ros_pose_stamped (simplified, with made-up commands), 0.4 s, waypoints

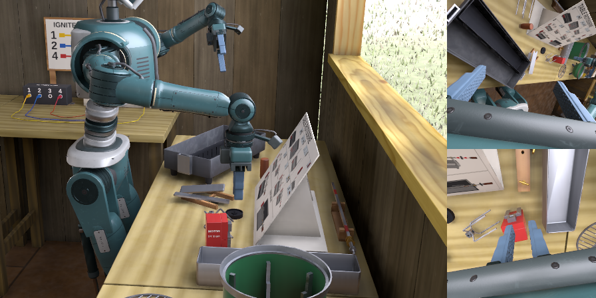R 434 -503 174, 0 -1 -100, 11 -99 1, 24. L 356 289 359, 18 -64 -74, 2 -75 66, 110. Base. Camera 448 -1802 705, -4 95 -31, 100 5 2
right_pose: {position: {x: 0.4341, y: -0.5031, z: 0.1738}, orientation: {x: 0.999, y: 0.054, z: -0.001, w: 0.004}}
right_gripper: {position: 0.0235}
left_pose: {position: {x: 0.3557, y: 0.2889, z: 0.3593}, orientation: {x: 0.933, y: 0.042, z: 0.083, w: 0.348}}
left_gripper: {position: 0.1100}
base: {forward: 0.0000, left: 0.0000, turn_left: 0.000}

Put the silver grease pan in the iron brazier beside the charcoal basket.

right_pose: {position: {x: 0.4268, y: -0.5680, z: 0.1670}, orientation: {x: 1.000, y: -0.011, z: -0.001, w: 0.006}}
left_pose: {position: {x: 0.3558, y: 0.2889, z: 0.3594}, orientation: {x: 0.933, y: 0.042, z: 0.083, w: 0.347}}
base: {forward: -0.0001, left: 0.0001, turn_left: 0.000}
